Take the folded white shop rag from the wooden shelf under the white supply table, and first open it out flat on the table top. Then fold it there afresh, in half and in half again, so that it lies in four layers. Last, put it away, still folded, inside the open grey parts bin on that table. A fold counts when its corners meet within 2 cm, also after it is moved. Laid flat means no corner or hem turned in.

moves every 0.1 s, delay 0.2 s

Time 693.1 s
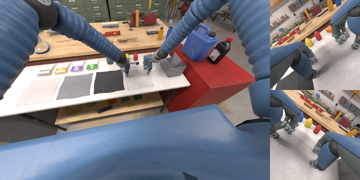C555 R535662431499600501471499596042t528541698i537609700m507610699r478610694e578502351 L482663421500600502509502400041t527458698i537391700m507390700r478390693e433516327

R500480496t499500500 L499480496
R501476489501501500500t500501500 L501477488500499500500
R502477476500502500500 L504480475500498500500t501500500
R503482463500504500500 L507484463500496500500
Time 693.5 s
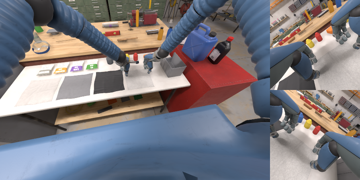C555 R535659430499600501471499596044t526539698i537609700m507610699r478610694e578500349 L481659420500600502509502400043t526460698i537391700m507390700r478390693e433513326

R504486455500504499500 L509489455500496500500
R505490455499504499500e500486493 L509492455499496500500
R504492461499503499500e500489494 L507495461498496500500
R503495473498503500500e499494497 L504497472
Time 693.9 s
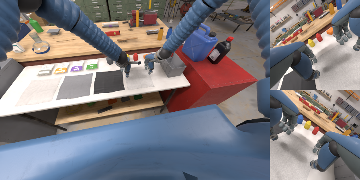C555 R536653419499600503475497597044t526540698i537609700m507610699r478610694e580491346 L484653410500600504513504401043t527460698i537391700m507390700r478390693e433505324

R501497484
hold
hold
L499499498
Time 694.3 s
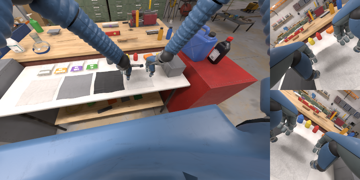C555 R537652411499600503478497598044t526540698i537609700m507610699r478610694e581487344 L485652402500600503516503401043t527460698i537391700m507390700r478390693e434501323

L499498498500500500500
hold
hold
R497505499 L501505500500501500500
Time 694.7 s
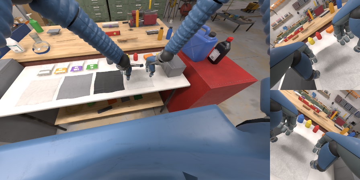C555 R538652410499600501478499598044t526540698i537609700m507610699r478610694e580487343 L485653401500600502516502401043t527460698i537391700m507390700r478390693e434501323

R495512500500502500500 L502512501500502500500
R495518499 L502518501
R496519500 L501519501
R498515498 L500516500
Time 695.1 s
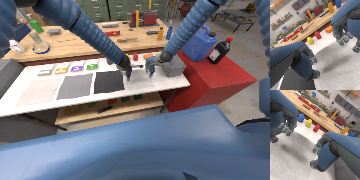C555 R537654411499600501479499598044t526540698i537609700m507610699r478610694e579488344 L486655402500600502515502401043t527460698i537391700m507390700r478390693e434502324

R499511498 L500511499
hold
L499502498
R499499499 L499500498
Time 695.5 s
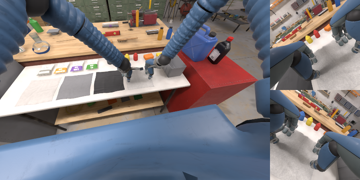C555 R536660410500600501480499598044t526540698i537609700m507610699r478610694e578493347 L486660402500600502514502401043t527460698i537391700m507390700r478390693e435507325

hold
hold
hold
R500503499 L499502499
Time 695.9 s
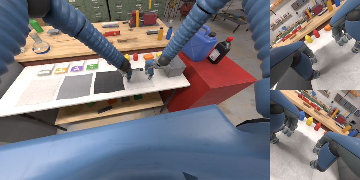C555 R536660410499600501480499598044t526540698i537609700m507610699r478610694e578494347 L486661402500600502514502401043t527460698i537391700m507390700r478390693e435508325

R501508499 L498505499e498513504
R501508499 L498506498
hold
hold
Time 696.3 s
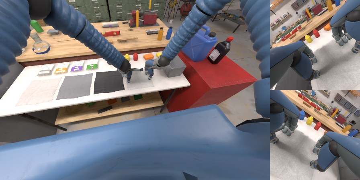C555 R536662411499600501480499598044t526540698i537609700m507610699r478610694e579495348 L486662402500600502514502401043t527460698i537391700m507390700r478390693e435509326

Rt501501500i500499500r500495500 Lt500499500
Rt501506499i500496499m500498499 Lt500497500i500504500m500504500r500503500
R499500499t501513498i500492499m500496499 L499500499t500496500i500505500m500505500r500504500
Rt502521495i500488497m500494498 Li500505500m500505500r500504500
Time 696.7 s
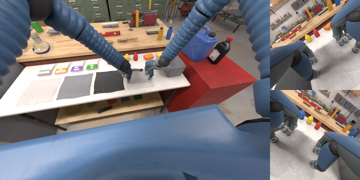C555 R537663411499600501480499598043t526540697i537609700m507610699r478607694e579496348 L486663402500600502514502401043t527459698i537391700m507390700r478390693e434510326

Rt502520495i500489497m500494498r500498500 Lt500496500i500505500m500505500r500504500
Rt501515496i499491498m500494499r500497500 Lt500496500i500505500m500505500r500504500
Rm500495499r500496500 Li500505500m500505500r500504500
Rt500504500i500496500m500496500r500496500 Lt500495500i500506500m500505500r500504500
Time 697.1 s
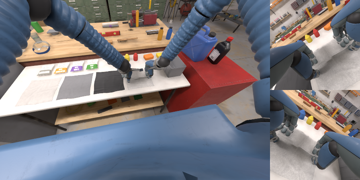C555 R536663411499600501480499598012t528562693i537596696m507603697r478604694e579497349 L486663402500600502514502401033t527457698i537398700m507397700r478396693e434510326

Rt500503500i500496500m500496500r500496500 Li500506500m500505500r500504500
Rt500504499i500496499m500496500r500496500 Lt499495500i500506500m500506500r500504500
Rt500504499i500496499m500496500r500496500 Lt499495500i500506500m500506500r500504500
Rt500505499i500496499m500496500r500496500 Lt500494500i500506500m500506500r500504500
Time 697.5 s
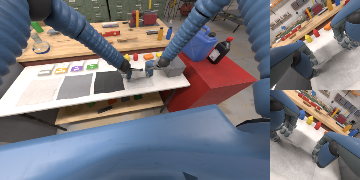C555 R536663411499600501480499598001t528567692i537591696m507598697r478599694e579497349 L486663402500600502514502401024t527453698i537404700m507402700r478400693e434510326

Lt500494500i500506500m500506500r500504500
Rt500505499i500495499m500497500r500497500 Lt500494500i500506500m500506500r500504500
Rt500505499i500494499m500497500 Lt500494500i500506500m500506500r500504500
Rt501506499r500498500 Lt500493499i500507499m500506499r500504500
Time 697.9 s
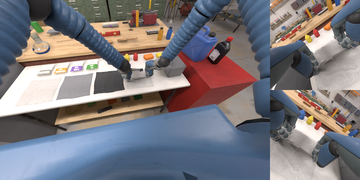C555 R536663411499600501480499598000t528570692i537590697m507593697r478594694e579497349 L486663402500600502514502401010t527447698i537412700m507411700r478406693e434510326

Rt498489506i500503503m500500503r500494500 Lt500493499m500506499r500504500
Rt498490505i500502502m500500502 Lt500493500r500504500
Rt499493504i500501502m500498502r500494499 Lt500495500i500501500r500504500
Rt500501501i500497500m500496500r500494499 Lt500494499r500504500
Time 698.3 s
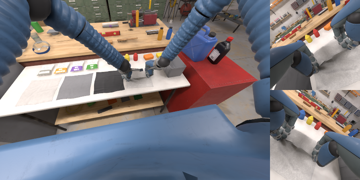C555 R536663411499600501480499598000t527565696i537589698m507591699r478590694e579497349 L486663402500600502514502401000t527441698i537419700m507418699r478411693e434510326

R499498499i500496500m500495500r500495500 L499498499t500492499r500504500
Rt500504500i500495500m500495500r500496500 L499498499500500500500r500504500
Rt500504500m500495500r500497500 Lr500504500
Rt500504500i500496500m500495500 Lt500496499i500504499
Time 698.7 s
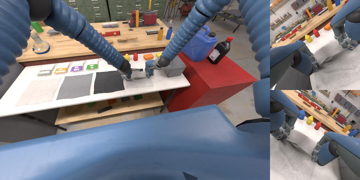C555 R536663411499600501480499598000t526563698i537588699m507587699r478583694e579496348 L486663402500600502514502401000t526437699i537418700m507419699r478416693e434510326

Rt500504500i500495500m500496500 Lt500494498i500505498m500501500
Rt500505500i500494500m500497500 Lt500492498i500507498m500502500
Rt501508498i500495498m500498499 Lt501483494i499511496m500504498
Rt502518494i499488496m500495498 Lt503475491i499516494m501506497
